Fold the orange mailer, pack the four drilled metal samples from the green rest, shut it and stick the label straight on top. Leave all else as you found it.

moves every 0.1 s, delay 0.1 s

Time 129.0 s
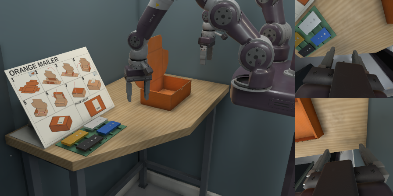C523 R578609632500600499548501588094e603495600 L494616521500600502596500528056e532503505

B528539501
B521529501
B512517501
hold
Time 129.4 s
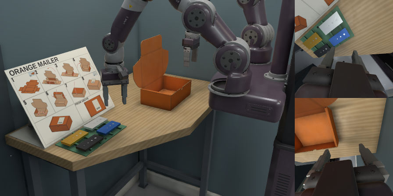C523 R556609621501600499548500588094e585495592 L472616510500600502596499528056e514503496

hold
hold
hold
hold
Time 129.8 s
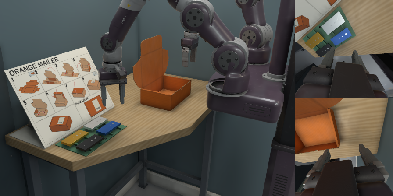C523 R555609621500600499548501588094e583495591 L472615510500600502596500528056e512503495

hold
hold
hold
R512499515 L499503501500507500500
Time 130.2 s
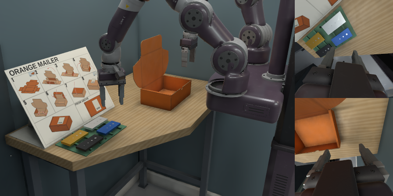C523 R554609621500600499547500588094e583495591 L471616510500600502596499528056e512503495

R521499530 L496509503500515500500
R525500537 L495512504499518500500
R524500536 L494511504499518501500
R517499522 L495510503500519501500
